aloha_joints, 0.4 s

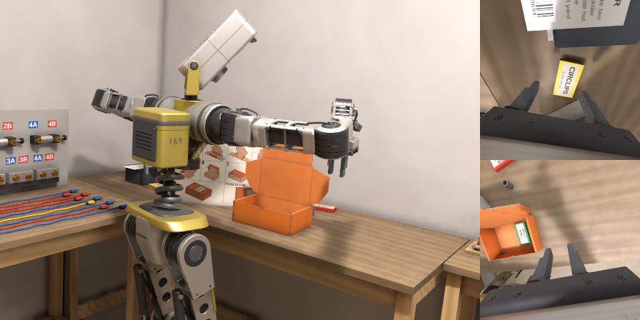R joints 89 80 -75 117 97 -90 23, 389 -329 240, 17 13 -98, 26 -96 -8, 30. L joints 74 103 -94 95 -79 72 -105, 267 548 80, -1 -14 -99, 100 -7 0, 78. Torso joints 468. Base. Camera -927 -1347 538, 65 74 -17, 75 -65 7
[1.286, 1.797, -1.634, 1.654, -1.386, 1.262, -1.836, 0.70, 1.559, 1.404, -1.305, 2.050, 1.687, -1.576, 0.401, 0.27, 0.468, 0.000, 0.000, 0.000]

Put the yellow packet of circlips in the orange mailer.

[1.280, 1.776, -1.640, 1.641, -1.392, 1.238, -1.801, 0.70, 1.560, 1.404, -1.305, 2.050, 1.687, -1.576, 0.401, 0.27, 0.468, 0.000, 0.000, 0.000]
